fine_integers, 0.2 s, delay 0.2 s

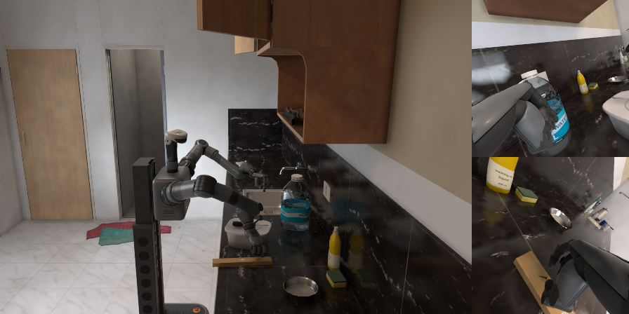R 516 -308 45, -1 1 -100, 44 -90 -1, 10, tips 17 27 108, 26 65 109, 6 43 74, -13 40 66. L 588 202 217, 21 -54 -82, -79 39 -47, 0, tips 24 -43 81, 23 -47 124, 6 -44 75, -13 -40 67. Camera 406 -1946 961, 0 97 -24, 100 0 0
51603,-30769,4509,-30551,-7045,67,1048,1726,2743,10785,2565,6543,10885,560,4339,7450,-1308,3990,6624,58822,20234,21719,14195,-25535,9226,0,2374,-4330,8072,2345,-4683,12368,560,-4398,7496,-1312,-4039,6676

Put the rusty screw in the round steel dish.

51671,-30574,2199,-30551,-7043,31,1027,1672,2726,10779,2541,6561,10892,560,4336,7527,-1324,3997,6596,58825,20245,21716,14196,-25530,9230,0,2304,-4353,8036,2350,-4680,12323,560,-4405,7484,-1299,-4041,6666
